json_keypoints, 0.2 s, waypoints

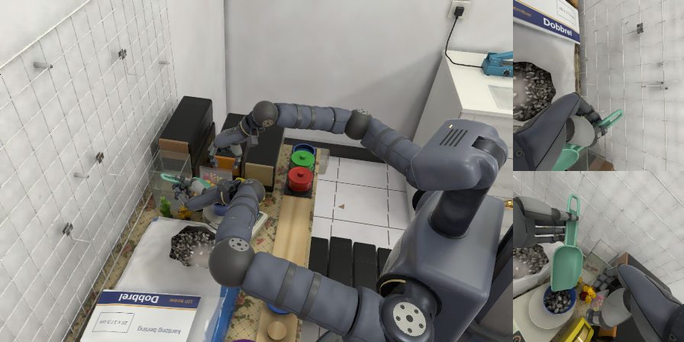R 677 -112 189, 4 4 -100, 93 37 5, 44, tips 15 17 124, 24 76 125, 6 77 125, -9 40 66, -21 39 60. L 721 62 233, 97 -23 11, -24 -74 63, 0, tips 18 -40 124, 17 -54 125, 5 -52 126, -11 -49 119, -27 -51 109. Base. Camera 125 691 1044, 36 -65 -67, -86 -50 3
{"right": {"points": [671.9, -117.4, 308.5, 647.0, -124.2, 187.1, 706.2, -100.5, 190.4], "thumb": [15.2, 17.3, 124.4], "index": [23.6, 75.8, 125.3], "middle": [6.4, 76.6, 125.3], "ring": [-9.5, 40.2, 66.0], "little": [-20.7, 39.2, 59.7]}, "left": {"points": [604.4, 89.8, 220.0, 718.1, 55.0, 239.0, 723.0, 69.8, 226.3], "thumb": [18.1, -40.4, 123.6], "index": [16.7, -53.8, 125.1], "middle": [5.0, -51.7, 125.9], "ring": [-11.4, -49.4, 119.1], "little": [-26.6, -50.9, 108.5]}, "base": [0.0, 0.0, 0.000]}

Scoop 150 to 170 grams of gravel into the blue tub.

{"right": {"points": [671.6, -116.5, 307.9, 646.5, -123.4, 186.4, 706.1, -99.6, 189.7], "thumb": [15.0, 16.7, 124.3], "index": [23.6, 75.1, 125.3], "middle": [6.3, 76.8, 125.3], "ring": [-9.8, 40.0, 65.0], "little": [-21.0, 39.3, 59.2]}, "left": {"points": [622.6, 127.9, 225.6, 729.6, 75.8, 244.1, 736.6, 89.2, 231.0], "thumb": [17.1, -68.3, 109.6], "index": [19.5, -36.8, 118.2], "middle": [5.1, -42.5, 121.0], "ring": [-11.2, -47.3, 118.0], "little": [-27.3, -50.3, 108.3]}}
